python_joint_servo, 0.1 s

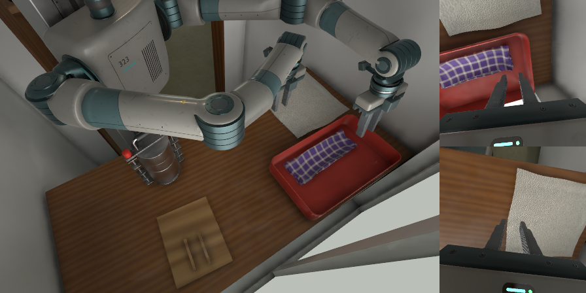R joints 95 -11 -94 79 93 -82 120, 540 227 860, 4 7 -100, 52 85 9, 36. L joints 97 23 -95 58 89 -81 0, 832 212 910, 22 0 -98, 56 82 12, 30. Torso joints 593. Base. Camera 644 -383 1527, -28 44 -86, 87 49 -3
right.servo_j([1.651, -0.185, -1.636, 1.371, 1.617, -1.432, 2.102])
right.gripper.move(0.036)
left.servo_j([1.690, 0.397, -1.655, 1.004, 1.556, -1.413, 0.002])
left.gripper.move(0.030)
torso.move(0.593)
base.move(0.000, 0.000, 0.000)

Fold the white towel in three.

right.servo_j([1.608, -0.186, -1.681, 1.374, 1.582, -1.388, 2.109])
left.servo_j([1.686, 0.398, -1.656, 1.007, 1.555, -1.410, 0.004])
torso.move(0.595)
